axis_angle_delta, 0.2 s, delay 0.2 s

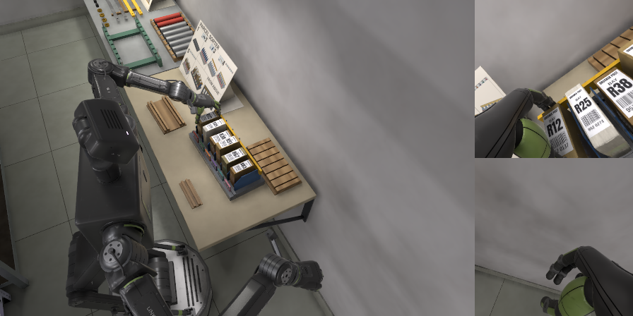R 521 -322 263, 2 1 -100, 100 1 2, 26, tips 15 26 125, 24 67 125, 6 67 125, -10 40 66, -22 39 59. L 355 478 151, 5 1 -100, -95 -31 -5, 92, tips 14 8 124, 24 -99 125, 6 -99 126, -10 -41 58, -21 -40 53. Base. Camera 249 -611 1326, 13 58 -81, 98 -20 1

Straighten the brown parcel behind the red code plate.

right position: 0.0 0.0 0.0; gripper: 2.6; thumb: 0.0 0.0 0.0; index: 0.0 0.1 0.0; middle: 0.0 0.0 0.0; ring: 0.0 0.0 0.0; little: 0.0 0.0 0.0
left position: 0.2 0.1 0.1; rotation: 0.78 0.21 0.59 0.8; gripper: 7.7; thumb: 0.1 -1.6 0.3; index: 0.0 0.9 0.1; middle: 0.0 0.7 0.0; ring: -0.1 -0.2 -0.3; little: 0.0 -0.2 -0.2
base: 0.0 0.0 0.0
